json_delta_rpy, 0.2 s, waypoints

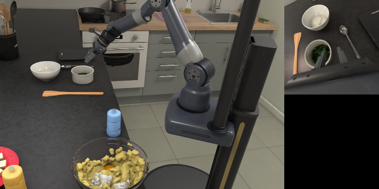R 669 -120 94, 59 27 -76, 42 -91 0, 38. Camera 64 1131 691, 19 -84 -51, -96 -26 8

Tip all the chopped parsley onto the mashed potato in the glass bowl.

{"arm": {"position": {"x": 1.7, "y": 3.0, "z": -7.7}}}
